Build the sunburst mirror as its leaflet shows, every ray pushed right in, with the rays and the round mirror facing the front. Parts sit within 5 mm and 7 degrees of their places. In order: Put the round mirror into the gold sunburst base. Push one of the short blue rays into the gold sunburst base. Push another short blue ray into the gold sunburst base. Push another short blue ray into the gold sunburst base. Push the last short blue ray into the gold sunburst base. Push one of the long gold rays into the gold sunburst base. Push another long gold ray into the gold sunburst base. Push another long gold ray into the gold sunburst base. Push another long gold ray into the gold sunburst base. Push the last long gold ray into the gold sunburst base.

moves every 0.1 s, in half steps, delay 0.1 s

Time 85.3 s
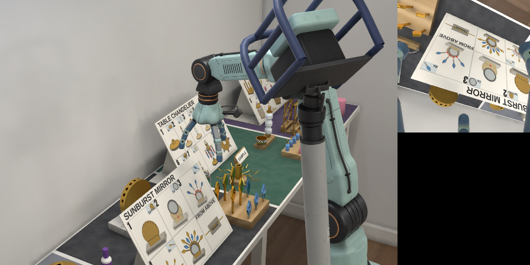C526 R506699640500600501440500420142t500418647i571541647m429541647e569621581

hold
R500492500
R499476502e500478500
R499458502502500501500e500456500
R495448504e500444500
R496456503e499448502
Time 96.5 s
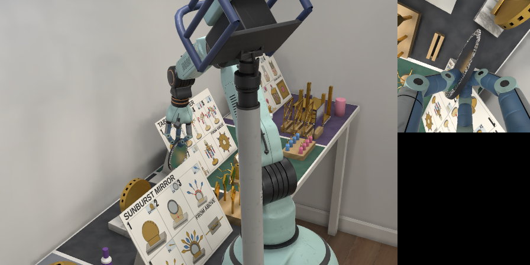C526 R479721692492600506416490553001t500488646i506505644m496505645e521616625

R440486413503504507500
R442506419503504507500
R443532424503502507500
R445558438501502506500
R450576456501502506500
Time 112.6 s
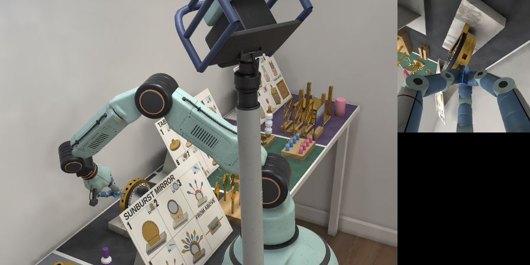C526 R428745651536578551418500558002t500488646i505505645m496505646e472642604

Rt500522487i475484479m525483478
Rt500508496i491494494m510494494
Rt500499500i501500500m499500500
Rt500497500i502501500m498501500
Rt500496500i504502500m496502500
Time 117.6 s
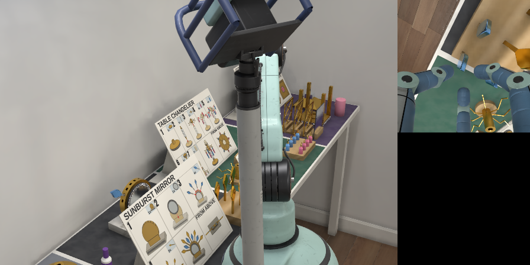C526 R557757692500600500412500548031t500477646i520512646m480511646e548623643

R500536500
R500534500
R500532500
R500520500
hold
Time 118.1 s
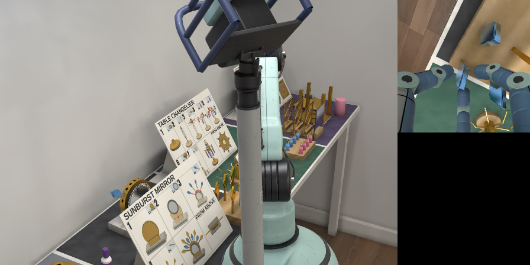C526 R557768692500600500412500548031t500477646i520512646m480511646e548629650

hold
hold
hold
Rt500504500i497498500m504498500
hold
Rt500504500i497498500m504498500
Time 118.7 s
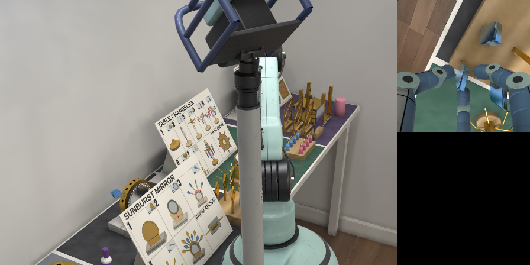C526 R557768692500600500412500548027t500479646i519511646m482511647e548629650

Rt500504500i497498500m504498500
Rt500504500i497498500m504498500
Rt500504500i496498500m504497500
Rt500504500i496498500m504497500
Rt500504500i496498500m504497500
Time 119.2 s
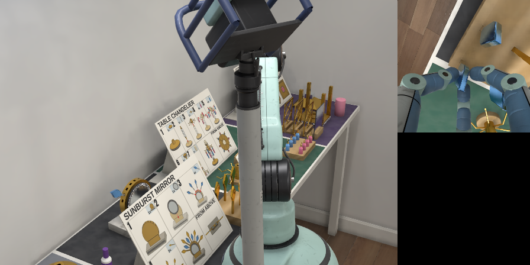C526 R557768692500600500412500548015t500485646i514509646m487507647e548629650

Rt500499500i496497500m501500500
Rt500499500i496497500
Ri496497500
Ri495497500
Rt500507497i493495496m509495496
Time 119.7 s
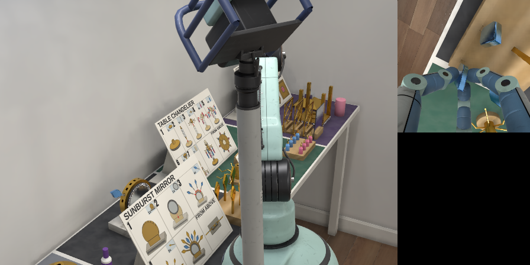C526 R557768692500600500412500548012t500484647i510506647m488507647e548629650

Rt500519490i480488485m522487485
Rt500528482i471482472m531481473
Rt500529480i471481470m528481473
R500488500i471480472
R498468499t500528481i472480472m529481472
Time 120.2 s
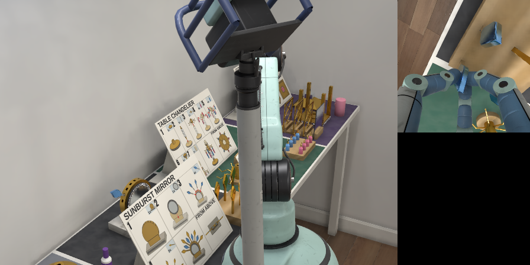C526 R557768692500600500412500548002t500487645i505505645m495505644e548629650

R498452499t500527482i471481471
R499446497
R496434492
R489418480501502498500
R480406472
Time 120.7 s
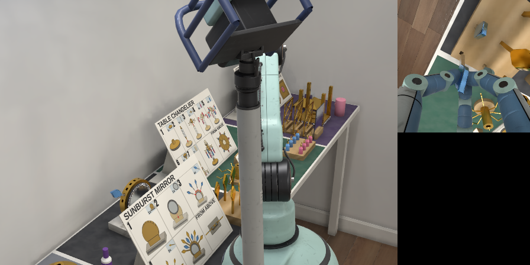C526 R556752691500600501412500548002t500487645i505505645m495505644e547621641

R472402466501502498500
R464404468504502498500
R455408470504502498500
R448410469502500497500
R443414471502502497500
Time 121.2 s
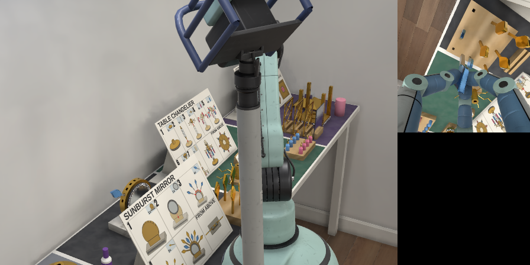C526 R546726682503600505413500550002t500487645i505505645m495505644e542608615

R438418474504502498500
R430422479504502498500
R423426479505502496500
R415434479505502496500
R410442482504502498500
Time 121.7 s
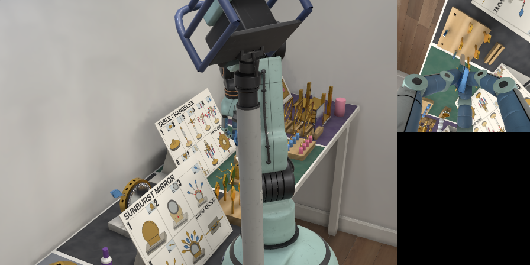C526 R528705675507599510414501552002t500487645i505505645m495505644e540604594

R406448485504502498500
R401456486504502498500
R396466485504502498500
R393476487505502496500
R390486488505502496500
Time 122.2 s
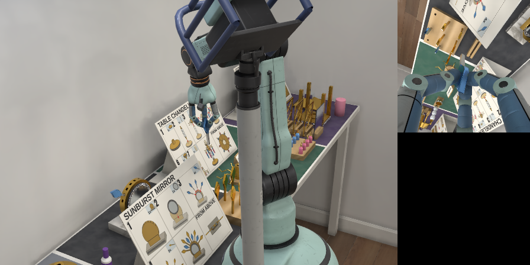C526 R502692671511598515416501554002t500487645i505505645m495505644e539603591

R391498489506502499500
R391508489506502499500
R393520487504502498500
R393530487506502499500
R397538488506502499500
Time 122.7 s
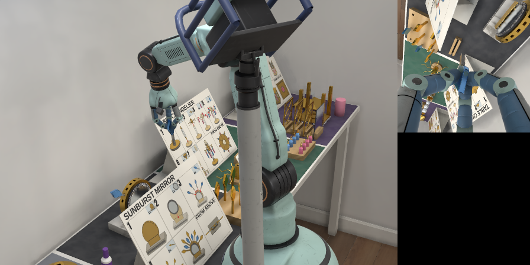C526 R472694667515597519417501556002t500487645i505505645m495505644e528606600

R401548486506502499500
R405558486
R411564485503500499500
R418572485504500498500
R426580484506500499500
